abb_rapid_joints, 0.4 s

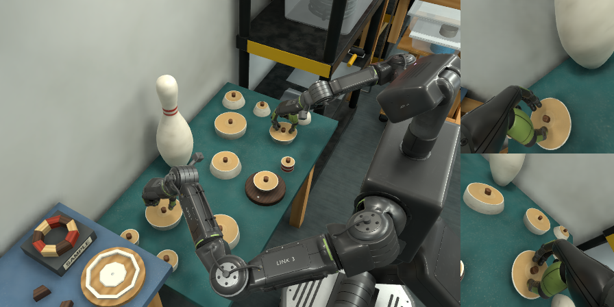R joints 46 73 -60 125 -138 64 -122, 436 -292 47, 0 0 -100, 100 0 0, 34, tips 15 22 124, 24 71 125, 6 71 125, -10 40 66, -21 39 60. L joints 65 36 -63 83 44 -70 42, 626 208 77, 0 1 -100, -100 0 0, 40, tips 15 -19 124, 24 -74 125, 6 -74 125, -10 -40 66, -22 -39 60. Torso joints 281. Base. Camera 78 777 1128, 32 -59 -74, -88 -47 -1
T_ROB_R: MoveAbsJ [45.6,72.6,-60.3,124.9,-138.2,63.8,-122.2], vmax, fine, tool0;
T_ROB_R: g_MoveTo 34.5;
T_ROB_R: Set_thumb [14.8,21.8,124.5];
T_ROB_R: Set_index [24.2,71.4,125.0];
T_ROB_R: Set_middle [6.1,71.2,125.3];
T_ROB_R: Set_ring [-9.8,40.0,66.0];
T_ROB_R: Set_little [-21.0,39.0,59.6];
T_ROB_L: MoveAbsJ [65.1,36.5,-62.7,82.7,44.1,-70.3,42.1], vmax, fine, tool0;
T_ROB_L: g_MoveTo 39.7;
T_ROB_L: Set_thumb [14.8,-19.4,124.0];
T_ROB_L: Set_index [23.7,-74.0,125.4];
T_ROB_L: Set_middle [6.2,-74.2,125.0];
T_ROB_L: Set_ring [-9.9,-40.5,65.7];
T_ROB_L: Set_little [-21.6,-39.1,59.6];
Set_torso [281.3];
Set_base [0.0,0.0,0.0];

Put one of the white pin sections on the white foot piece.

T_ROB_R: MoveAbsJ [45.3,72.4,-60.5,124.6,-138.6,63.5,-122.1], vmax, fine, tool0;
T_ROB_R: Set_thumb [14.9,23.4,124.5];
T_ROB_R: Set_index [24.3,71.6,125.0];
T_ROB_R: Set_middle [6.0,70.3,125.3];
T_ROB_R: Set_ring [-9.9,40.0,66.1];
T_ROB_R: Set_little [-20.7,39.0,59.7];
T_ROB_L: g_MoveTo 40.0;
T_ROB_L: Set_thumb [15.1,-18.8,124.2];
T_ROB_L: Set_index [23.7,-73.9,125.5];
T_ROB_L: Set_middle [6.2,-74.3,124.9];
T_ROB_L: Set_ring [-9.9,-40.5,65.5];
T_ROB_L: Set_little [-21.5,-39.1,59.7];
Set_base [0.0,-0.1,0.0];
